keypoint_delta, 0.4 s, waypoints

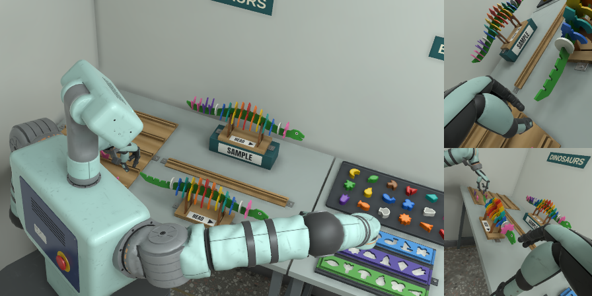R 292 1182 1042, -45 89 2, -29 -17 94, 81, tips 13 -10 103, 18 89 104, 3 90 105. L -195 1250 1357, 3 100 0, -68 2 -73, 7, tips 13 -26 104, 13 -53 105, 6 -37 62. Base. Camera 1354, 5 65 76, 100 -7 0

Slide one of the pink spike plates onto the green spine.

R500500500t500500500i500500500 L431539527501500495486501505t500500500i500500500m500500500 B500500500
